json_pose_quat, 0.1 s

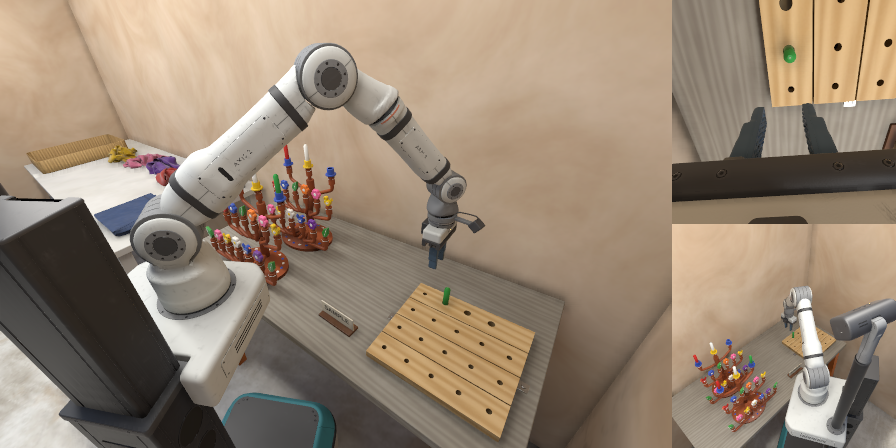R 327 -534 131, 0 0 -100, -88 47 0, 36. Base. Camera -350 -426 667, 82 20 -53, 19 -98 -8
{"arm": {"position": [0.327, -0.534, 0.131], "rotation": [0.000, 0.512, -0.859, 0.002], "gripper": 0.036}, "base": [0.000, 0.000, 0.000]}

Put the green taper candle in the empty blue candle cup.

{"arm": {"position": [0.304, -0.562, 0.110], "rotation": [0.002, 0.512, -0.859, 0.004]}}
